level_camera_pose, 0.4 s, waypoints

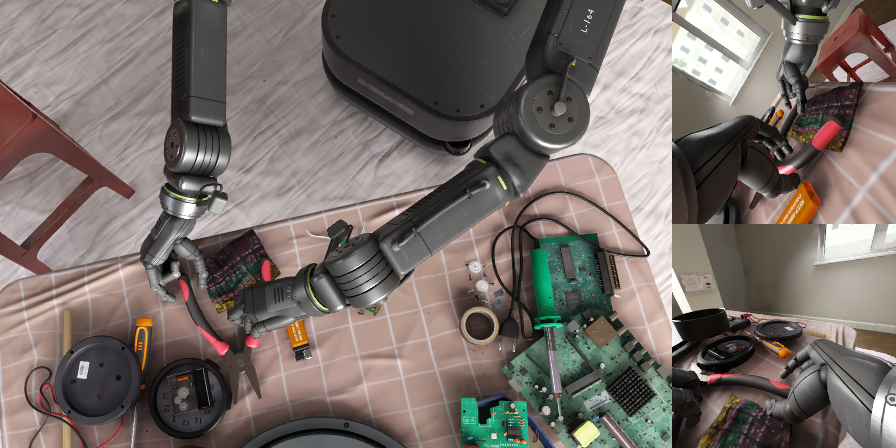R -215 914 138, 28 70 -66, -89 -7 -45, 20, tips 14 16 104, 13 61 105, 5 36 60, -9 34 53, -19 34 48. L -110 908 101, -24 94 -24, 96 26 7, 24, tips 11 -20 104, 19 -56 105, 5 -57 105, -8 -34 53, -18 -33 47. Camera 925, -1 97 25, 100 1 0
R446728285528570434411493455020t500500500i500500500m500500500r500500500l500500500 L473727275476594476596526507024t500500500i500500500m500500500r500500500l500500500

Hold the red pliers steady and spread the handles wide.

R446724286528570434411493454022t495497500m500500502r500500502l501500502 L473723275476594476596526507027t505503501i501500500r500500501l501501503
